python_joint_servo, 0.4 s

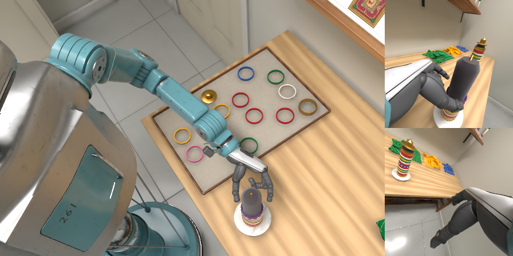R joints 42 48 -26 103 49 -81 20, 526 -316 306, 0 0 -100, 99 15 0, 96, tips 15 -12 123, 21 106 124, 4 106 125. L joints -8 35 -15 110 35 -28 60, 433 193 148, 28 -75 -60, -94 -35 0, 47, tips 15 -4 125, 15 -89 126, 6 -44 74. Torso joints 437. Base. Camera 536 -84 1119, -31 38 -87, 91 38 -15
right.servo_j([0.741, 0.834, -0.452, 1.805, 0.848, -1.418, 0.343])
right.gripper.move(0.096)
right.move_thumb(0.015, -0.012, 0.123)
right.move_index(0.021, 0.106, 0.124)
right.move_middle(0.004, 0.106, 0.125)
left.servo_j([-0.144, 0.609, -0.255, 1.928, 0.610, -0.483, 1.041])
left.gripper.move(0.047)
left.move_thumb(0.015, -0.004, 0.125)
left.move_index(0.015, -0.089, 0.126)
left.move_middle(0.006, -0.044, 0.074)
torso.move(0.437)
base.move(0.000, 0.000, 0.000)

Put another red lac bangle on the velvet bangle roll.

right.servo_j([0.740, 0.835, -0.451, 1.806, 0.849, -1.418, 0.343])
left.servo_j([-0.013, 0.972, -0.338, 1.884, 1.074, -0.371, 0.916])
